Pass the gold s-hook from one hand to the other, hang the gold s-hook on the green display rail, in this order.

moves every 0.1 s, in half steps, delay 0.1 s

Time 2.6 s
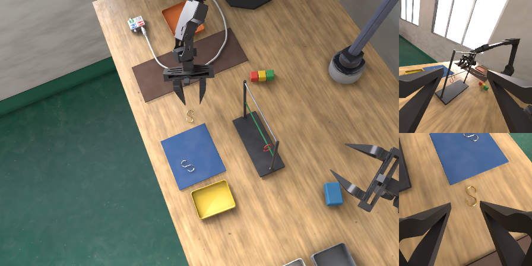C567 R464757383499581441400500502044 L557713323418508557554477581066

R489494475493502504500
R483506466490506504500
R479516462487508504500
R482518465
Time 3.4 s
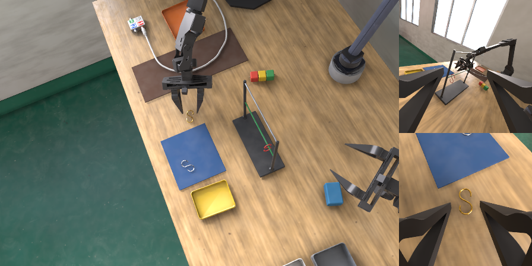C567 R460764379495579439400499507044 L557713323418508557554477581066

R497480486
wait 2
R496484490496498501500
R493488493496500499486
R492492497
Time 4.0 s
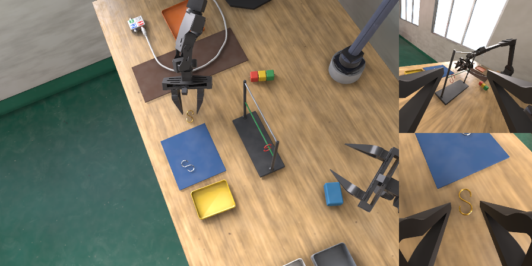C567 R461765379495579439400500507044 L557713323418508557554477581066

R490496499
hold
R492494500
R493492499499502501500
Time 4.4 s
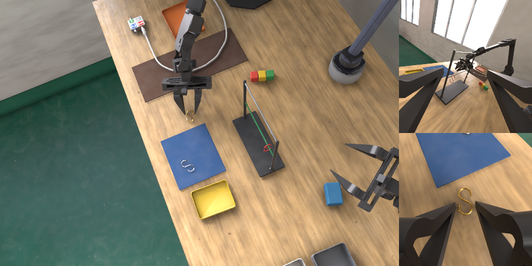C567 R460765379496579438400501507030 L557713323418508557554477581066

hold
R493492499499502501470
hold
R493492499
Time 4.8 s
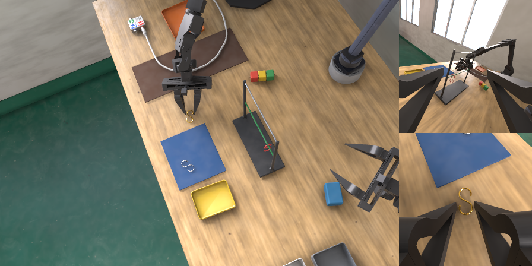C567 R460765379496579438400501507022 L557713323418508557554477581066

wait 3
R493470496494500503500 L499490501
R496448493492498506500 L500492503500498503500
R503426489487494510500
R510402484484488516500 L501492504500498503500
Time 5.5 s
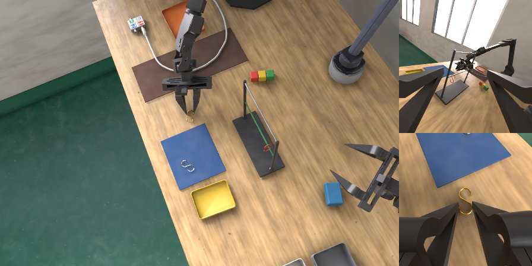C567 R461765379496579438400501507020 L557713323418508557554477581066

R513384476480478523500 L501492504499496504500
R518376470480470528500 L501492504497496503464
R523374469480466531500 L503490506497494503500
R524368467479464533500 L501488507497494503500
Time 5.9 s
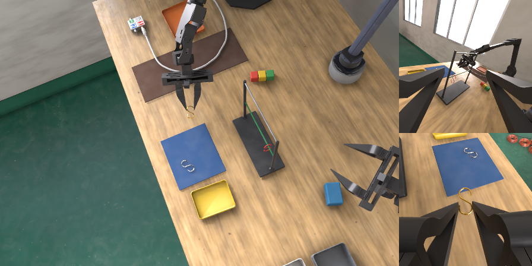C567 R462754378496575434401491496020 L557713324417509555552478582059

R525364466479464535500 L497482508499494504500
R528364466477464537500 L494476511497494506500
R530366467477464537500 L494470514497494506500
R534366469477464537500 L494466520497494506500
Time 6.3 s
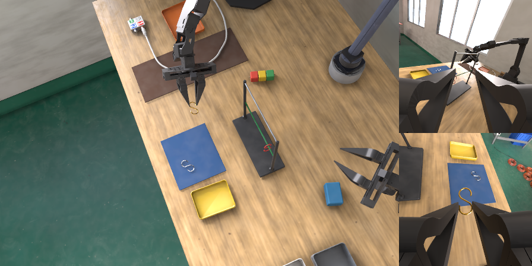C567 R466740374498570428406474478020 L557712325415509552549479585030

R537368469476464535500 L494460523
R540370469476464535500 L492454528500496506500
R541372470476466535500 L490450530501498504500
R545374472476466535500 L489448534503498503500
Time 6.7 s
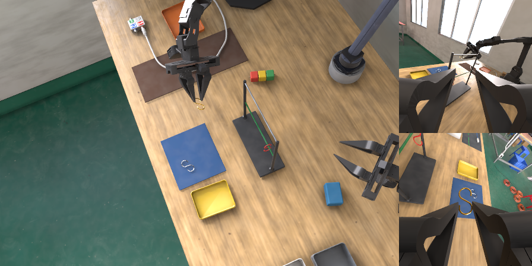C567 R472727370501564423418456463020 L556710328413510549547481586030

R547374473477466537500 L489448537504498501500
R548374474477466537500 L489446540506500500500
R551376477477466537500 L489450542506500497500
R552380479476466538500 L486452542506500494500
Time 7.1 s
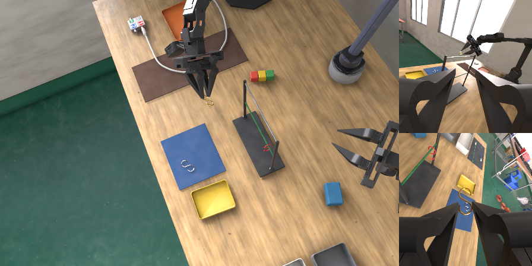C567 R478715366505559420435441453020 L555705333413512548546479587030

R555384479476466538500 L487452544507500493500
R557386480477466537500 L486452545510500490500
R558390484477466537500 L486454545508498489500
R559394486477466537500 L485454547508498489500
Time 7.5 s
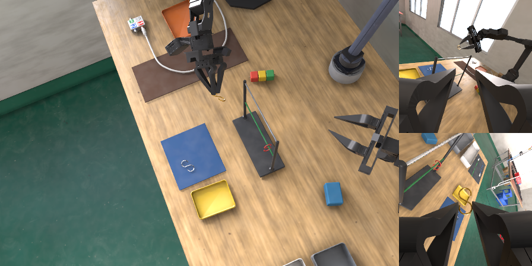C567 R486705363509555417457427447020 L553701339414516548543474586030

R559406486480466537500 L485456547506498489500
R559416486480466537500 L483456545504496487500
R559426486483466537500 L482460541504496487500
R559438486485466535500 L482466541506496486500
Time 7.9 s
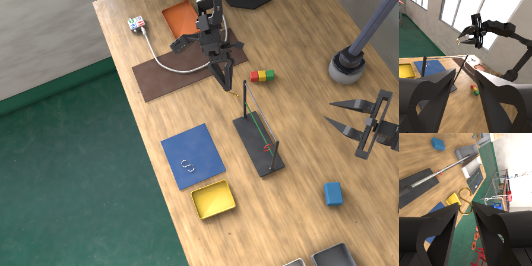C567 R494698360515552416481418446020 L551697345414523546539470587030

R558444487485466535500 L480466537506496486500
R559452489486466534500 L479468530504494487500
R559458491486466534500 L479470527504492487500
R558462493487466535500 L479474527506492486500
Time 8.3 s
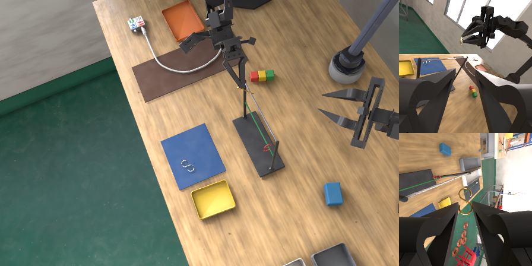C567 R503693359521551417507414449020 L548696350415530544533466588030

R558466493487466535500 L477476525504494487500
R557470494487466535500 L479480524503494489500
R557474497487464535500 L480482523501494487500
R554478500487464535500 L480484523500494489500
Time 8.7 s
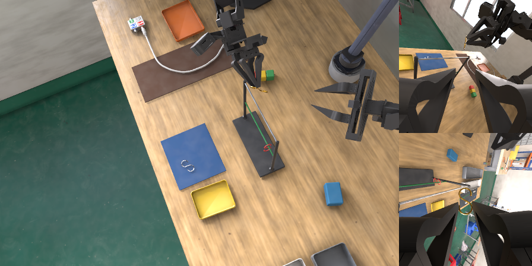C567 R511692358526553419532416456020 L545695353416538540526463589030

R551484500489464534500 L482484521500496492500
R548488500489466534500 L483486520501496493500
R544490499489466534500 L486486517500498494500
R541492499489466534500 L486484517500498494500
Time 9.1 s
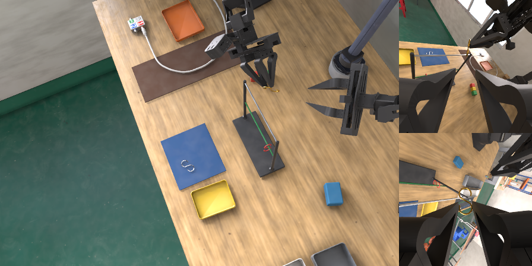C567 R519693358532556423555423467020 L542697355418544536520463591030

R538492499489466534500 L489484514501498496500
R533492499489466534500 L490482513
R525488497489470531500 L492482511503500500500
R518486496489476525500 L492482511501500501500
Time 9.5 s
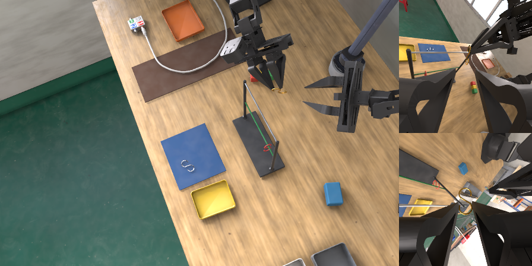C567 R524696358535560428573434481020 L541698356419548534516463591030

R513482496490482518500 L493482510501500501500
R510478496490486513500 L494482511503500500500
R507476496492490509500
L496478510
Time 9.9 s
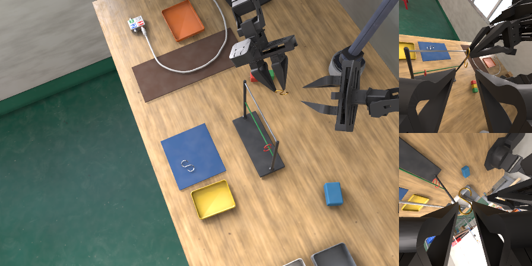C567 R525698358536562430581442489020 L540698356420550533514463592030

hold
hold
hold
L496476510500500506500
L493478513499498504500
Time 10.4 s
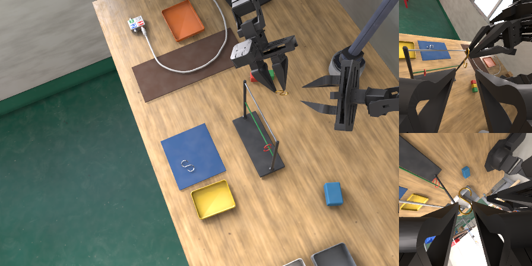C567 R525698358536562431581443490020 L540699356420551533514463592030

L490482518494494503500
L486484523490492501500
L480488525483488503500
L475490526477486503500
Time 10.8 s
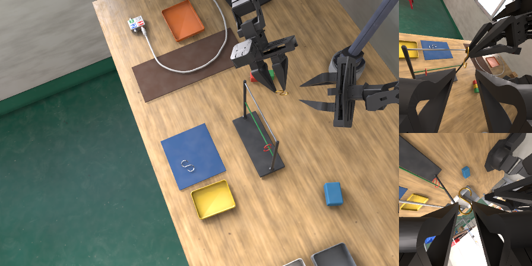C567 R525698358536562431581443490020 L538700358420553527510467594030

L470494521476484501500
L466496517476484501500
L459498510483486503500
L455500509490490504500
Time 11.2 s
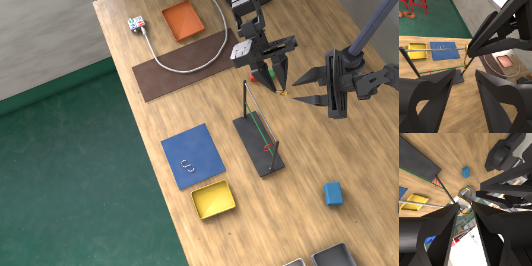C567 R525698358536562431581443490020 L534702360419558512501480598030

L459498507
L467492504
L476486499
hold
